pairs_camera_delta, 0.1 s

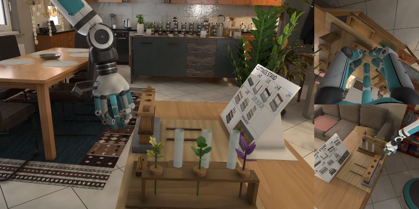R -118 54 804, 17 96 21, 41 -26 87, 26, tips 0 -21 147, 20 -6 146, 12 17 147, -12 17 146, -20 -6 147. Base. Camera 475, 2 -95 -32

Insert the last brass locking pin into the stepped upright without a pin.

position x=+35 y=+24 z=-19 rotation rx=+9.6 ry=+16.7 rz=+1.2 grip=-1 thumb thumb_x=+0 thumb_y=+0 thumb_z=+0 index index_x=+0 index_y=+0 index_z=+0 middle middle_x=+0 middle_y=+0 middle_z=+0 ring ring_x=+0 ring_y=+0 ring_z=+0 little little_x=+0 little_y=+0 little_z=+0 | base forward=+0 left=+0 turn_left=+0.0
